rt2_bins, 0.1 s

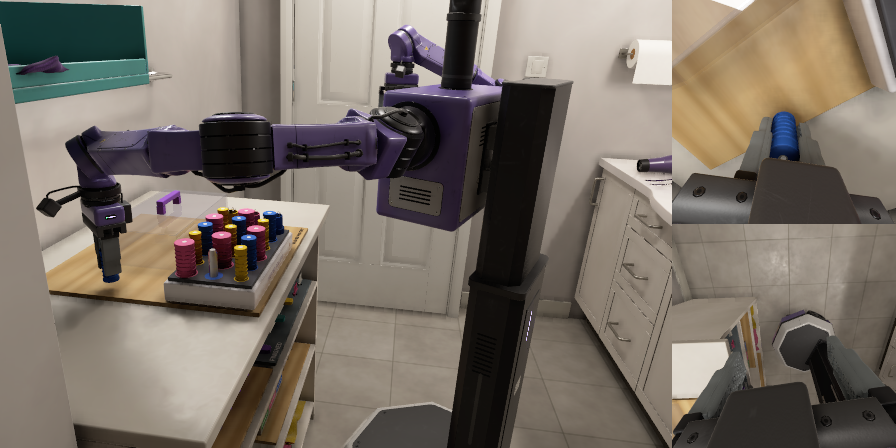R 354 -372 1062, 0 0 -100, -83 -55 0, 94. L 487 525 862, 0 0 -100, -95 30 0, 28. Camera -314 1008 1266, 50 -79 -34, -84 -55 4

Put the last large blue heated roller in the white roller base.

0 128 128 128 128 128 128 0 111 125 136 128 128 128 200
